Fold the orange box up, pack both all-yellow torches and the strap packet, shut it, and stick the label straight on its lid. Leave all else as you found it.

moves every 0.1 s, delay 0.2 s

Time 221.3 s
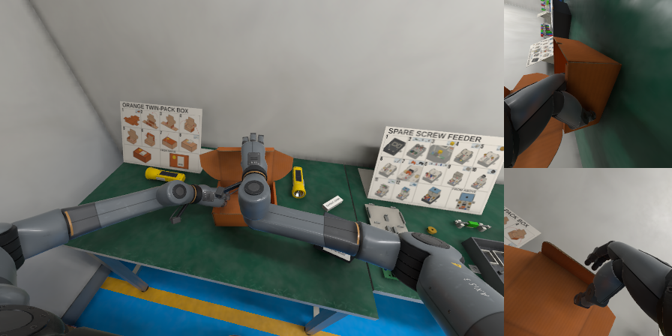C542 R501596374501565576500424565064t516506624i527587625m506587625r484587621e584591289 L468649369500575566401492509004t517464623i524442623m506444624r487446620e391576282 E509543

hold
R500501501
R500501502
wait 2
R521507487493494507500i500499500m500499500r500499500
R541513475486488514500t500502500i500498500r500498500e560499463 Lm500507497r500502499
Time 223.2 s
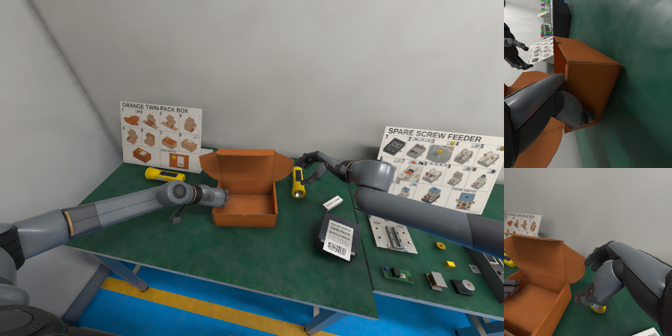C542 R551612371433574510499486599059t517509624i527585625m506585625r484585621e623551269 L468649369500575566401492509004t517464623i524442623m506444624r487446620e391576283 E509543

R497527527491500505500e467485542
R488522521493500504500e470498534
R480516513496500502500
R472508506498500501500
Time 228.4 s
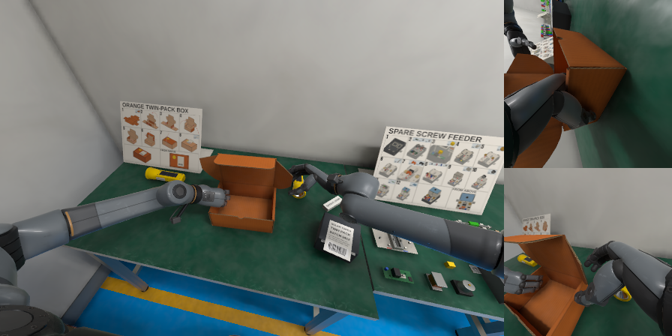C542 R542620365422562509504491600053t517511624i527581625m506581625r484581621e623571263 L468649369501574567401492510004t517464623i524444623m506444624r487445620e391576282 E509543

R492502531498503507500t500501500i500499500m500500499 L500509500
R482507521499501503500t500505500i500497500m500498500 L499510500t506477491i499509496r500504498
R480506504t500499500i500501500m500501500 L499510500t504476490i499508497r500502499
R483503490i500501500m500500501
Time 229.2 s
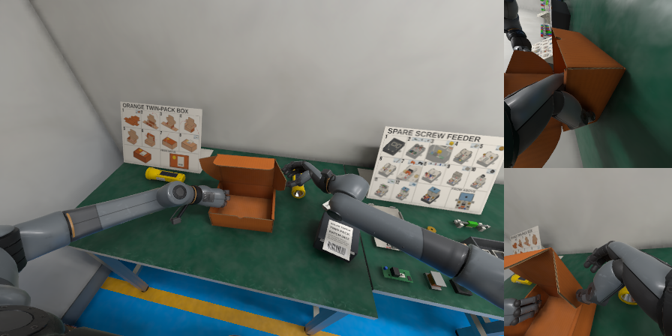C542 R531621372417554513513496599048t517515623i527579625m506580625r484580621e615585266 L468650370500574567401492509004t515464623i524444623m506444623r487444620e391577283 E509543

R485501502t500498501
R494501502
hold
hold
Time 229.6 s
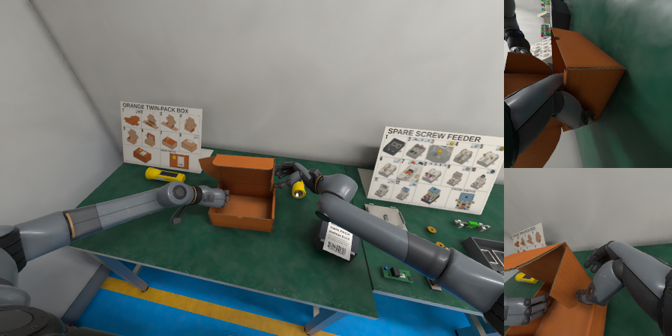C542 R525620371416553512513498599050t516513624i527579625m506580624r484580621e612589267 L468650370500574567401492509004t515464623i524444623m506444623r487444620e391577283 E509543

R496501503t501502500i500498500m500498500r500497500
R492502505500499500500t501504499m500499500
R490502506t501514498i499493499m500497500
R490501506500499500500t502521496i499489498m500495499r500495500
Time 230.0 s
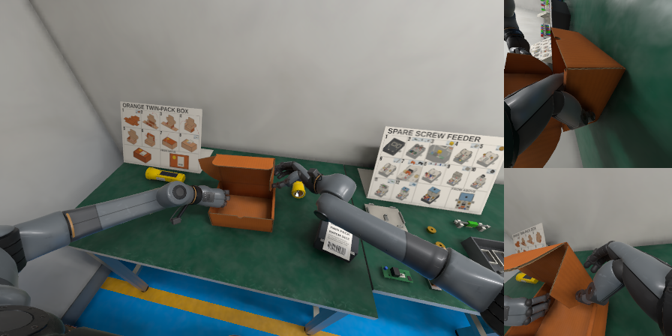C542 R524620372416553511512498599046t516515624i526578625m506578624r485578621e611589268 L468650370500574567401492509004t515464623i524444623m506444623r487444620e391577283 E509543

R490501506t503528493i499484497m500491498r501494500
R491502506499500500500t503527491i499484496m500491498
R491502507497500500500t502519494i499487497e496494511
R491502508495500500500t502515495i499485496m500492499r501493500e497490514
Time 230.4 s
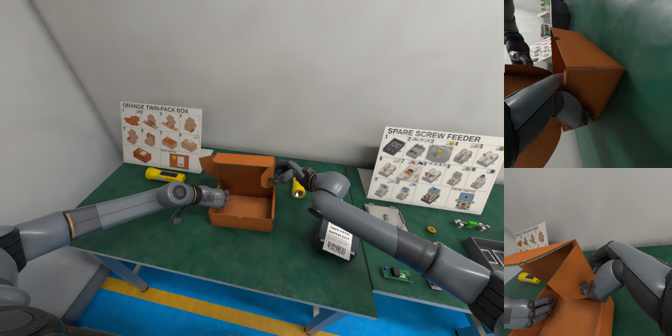C542 R520620374416553510511499599011t518540618i525566622m506569622r485572621e608590271 L468650370500574567401492509004t515464623i524444623m506444623r487445620e391577283 E509543

R492502509495500500500t501509498i499487497r501493500e496491513
R492502509494499500500t500508498i499489498m500494500r501493500e495492513
R492503510493499500500t500509497i499490498m500496500e494490514
R491505510493500500500t501513495i499488496m500494499r500496500e494488515
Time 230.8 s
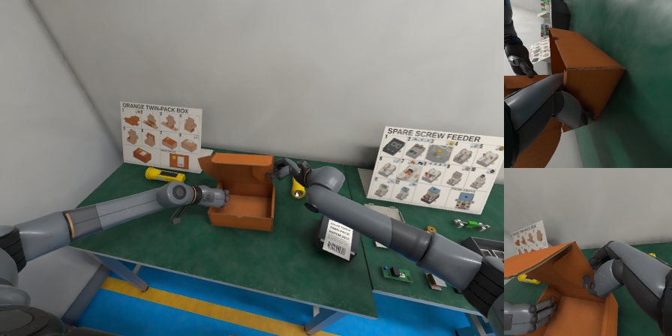C542 R518620377415553507511505599002t518543618i525560622m506563622r486565621e607585277 L467650370500574567401492509004t515464623i524444623m506444623r487445620e391577283 E509543

R491506510492500500500t502515494i499487496m500494499r500495500e494487516
R491507510491499501500t502516494m500494499r500495498
R490508511491499501500t503517493r500495498
R489508510492499500500t503518492i499488496m500494498
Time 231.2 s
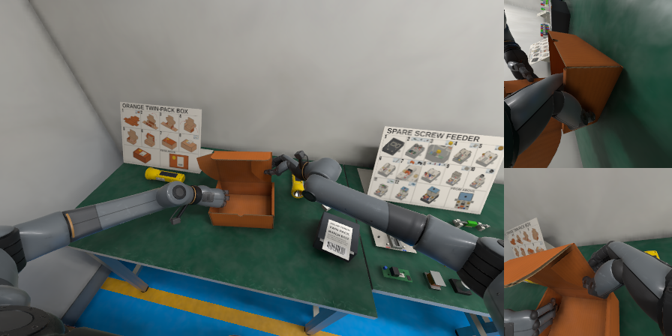C542 R517619381415552501511515598001t517542619i525558622m506561622r486563621e605579283 L467650370500574567401492508004t515465623i524444623m506445623r487446620e391577283 E509543

R490508506494499500500r500497499
Rt504519491r500496499
hold
hold
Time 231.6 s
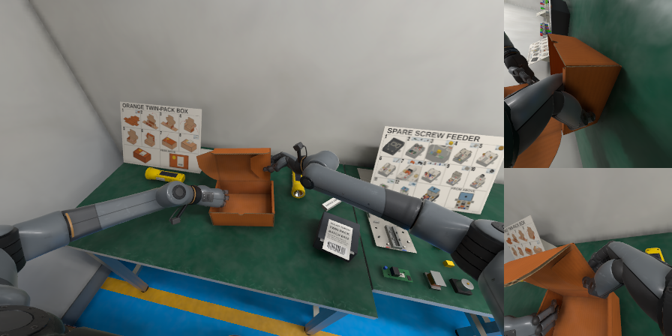C542 R516619384414552498511522597000t517542619i524557622m506560622r486562621e603575287 L467650370500574567401492508004t515465623i524444623m506445623r487446620e391577283 E509543

R496510507488499499500
R500511515476500499500
R499510519472500500500
R499508515475499500500t503515494i499491497m500495499r500496499
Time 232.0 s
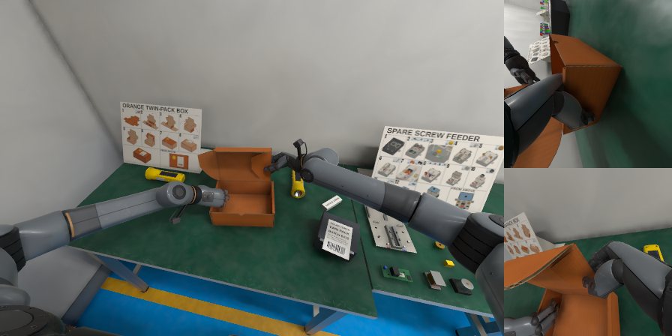C542 R518620387414551490512537592000t516542619i524557623m506560623r486563621e599571292 L467650370499574567401492508004t515465623i524444623m506445623r487446620e391577283 E509543

R497505505488499500500t501505498i500497499m500498499r500498500
R496503497503499499500t501500500i500501500m500500499r500500499
R497502493511499499500t501500499i500502500m500501499r500501499 L502508500
R497501494513499500500t501500499i500503500m500502500r500501499
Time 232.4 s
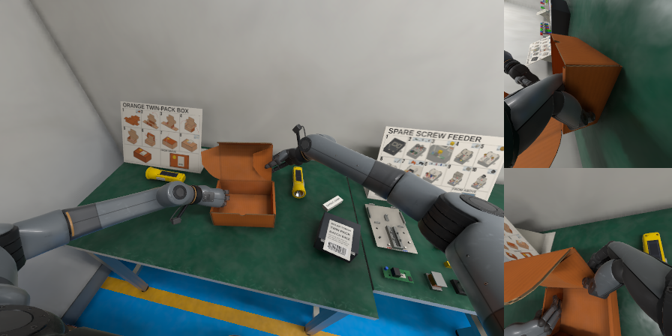C542 R518621389414548481511552585003t516539620i524557622m506561623r486564622e593570295 L467650370499574567401492508004t515465623i524444623m506445623r487446620e391577283 E509543

R498501500515496501500t501500499i500504500m500503500r500502500e509505492
R501502505517492501500t501493501i501507501m500507501r499506500
R507500501514494501500t501482503i501514502m500513502r499511500
R514499494508497500500t502476503i501515502m500513502r499511500
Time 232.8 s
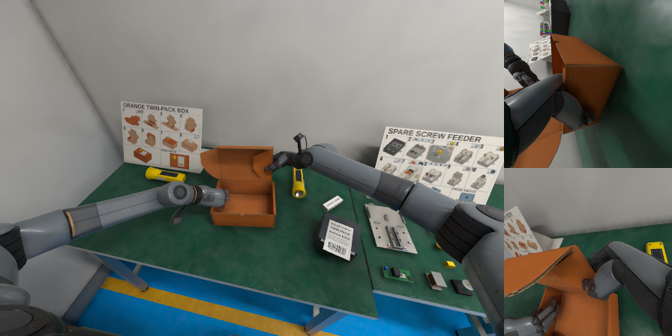C542 R518621388415551487504531595011t516535620i525562623m506564623r486567621e598573292 L468650370500574567401492508004t515465623i524444623m506445623r487446620e391577283 E509543

R520498491505498499500t502477502i501511501
R522500491503497497500t501483500i501506500m500504500
R519500488503494492500t500498500
R515501485505490487500t499506500m500501500
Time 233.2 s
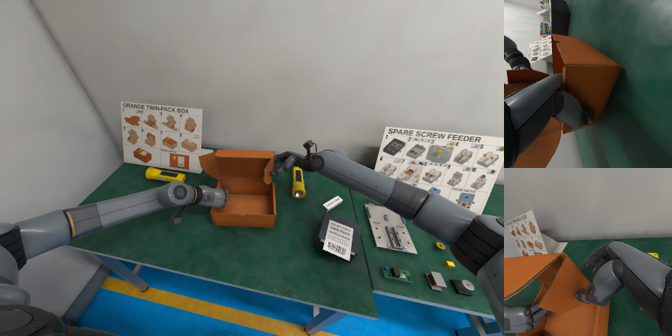C542 R526620384417554489500521598051t518509623i526576624m506577625r485578621e605574286 L468650370499574567401492508004t515465623i524444623m506445623r487446620e391577283 E509543

R513501483508487483500 L501508499
R512501481508486482500e513482494
R513501480508487481500t500502500
R512501482508488482500
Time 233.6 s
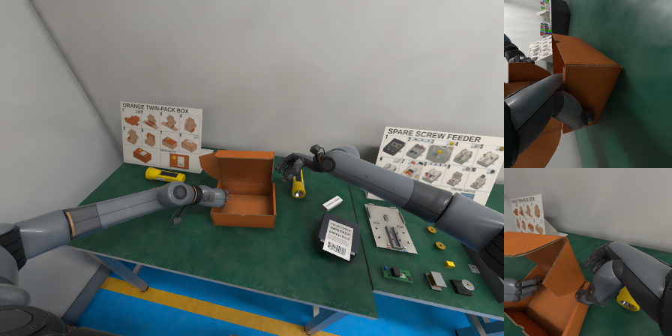C542 R533621375435574482487512598047t517514623i526577624m506578625r485578621e611567283 L468650369499574567401492508004t515465623i524444623m506445623r487446620e391576283 E509543

R507502490505492489500
R502502498
hold
hold
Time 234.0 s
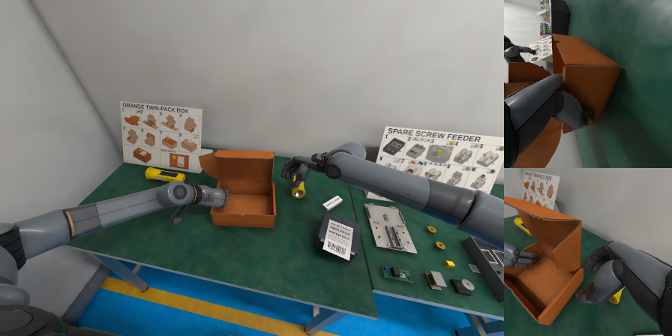C542 R537621370450585482477507597046t517515623i526577624m506578625r485578621e614563280 L468650370500575567401492508004t515465623i524444623m506445623r487446620e391576283 E509543

hold
hold
R499501502
hold
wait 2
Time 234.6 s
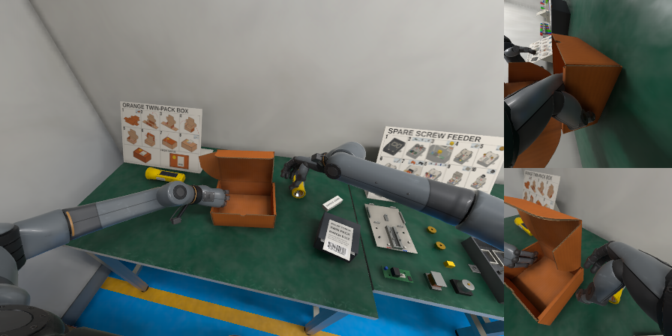C542 R536621370450585482477507597046t517515623i526577624m506578625r485578621e614563281 L468650370500575567401492508004t515465623i524444623m506445623r487446620e391576283 E509543

R497503492505494491500
R494505481511488483500
R493506476513486480500
R493506476513486480500
R493506476513486480500
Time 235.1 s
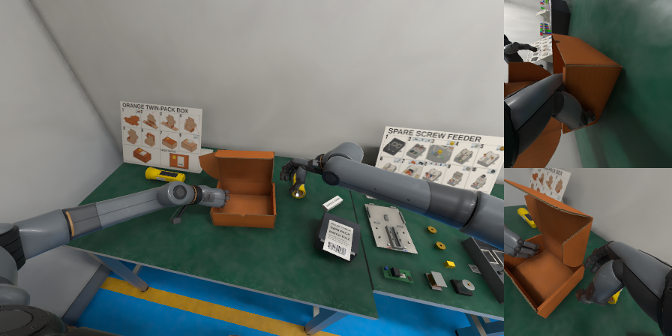C542 R535623363471595489464500593046t517515623i526577624m506578625r485578621e616562279 L468650370500574567401492508004t515465623i524444623m506445623r487446620e391576283 E509543

R493507476513486480500
R493507478513485480500
R492507481512484482500t500503500i500498500m500497500r500497500
R491507485513483484500t500505500i500496500m500495500r500495500
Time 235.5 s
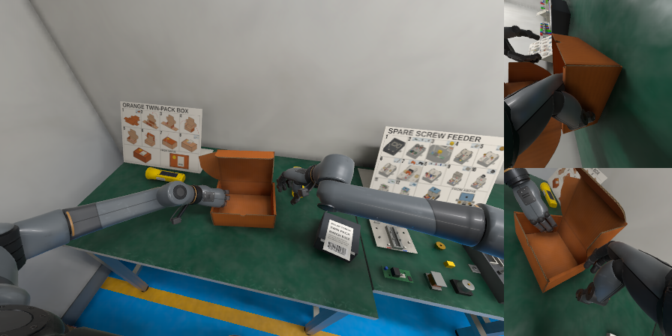C542 R534625354498600504447496585046t517515623i526577624m506578625r485578621e617562277 L468650370500575567401492508004t515465623i524444623m506445623r487446620e391576283 E509543

R490508490513481487500m500495500
R489508495512478490500t500504500i500496500r500497500
R489508499512477491500t500507499i500497500m500498499
R490508501512477491500t500501500i500499500m500499500e498498503
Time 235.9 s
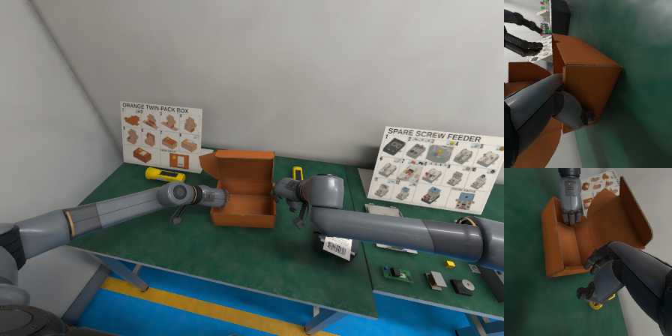C542 R530628348516595526425495566038t517519623i526574624m506573625r485573621e617564277 L468650370500574567401492508004t515465623i524444623m506445623r487446620e391576283 E509543

R490509501511477491500t500504500i500498500m500498500r500498500
R490510503511477492500t501512498i499493499m500495500
R490512506511479492500t500501500i500500501m500499500r500498500
R492516514510484492500t501509498i500495499m500497499
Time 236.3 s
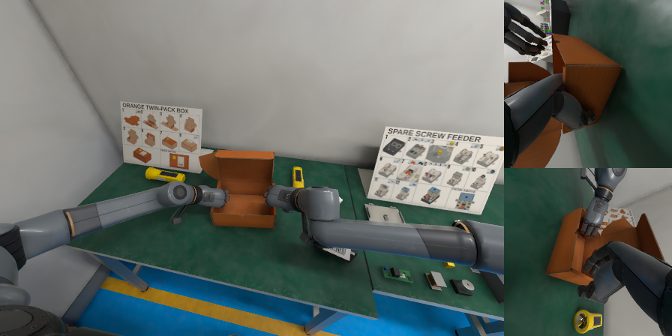C542 R526631349516586549406498534031t517524623i526571624m506571624r485572621e616564278 L468650370500575567401492508004t515465623i524444623m506445623r487446620e391577283 E509543

R494520521508488493500t499496501i500500501m500499500r500498500
R496522524506492495500t500500501i500499499m500499500r500498500
R499522524504496497500t499494502i500500501r500498500
R501521521502498498500t500501500i500499500r501494500
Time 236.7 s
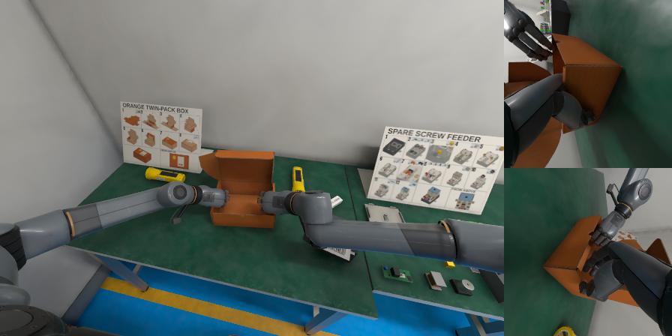C542 R522638355512576563401505512023t517529623i525567624m506568624r485570621e611568282 L468650370500575567401492508004t515465623i524444623m506445623r487446620e391577283 E509543

R501520518t501509498i500495499m500498500
R501518513t502520494i499489497m500494499r500495500
R502515509t503529489i499484495m500491497
R500509505t503528488i499487495
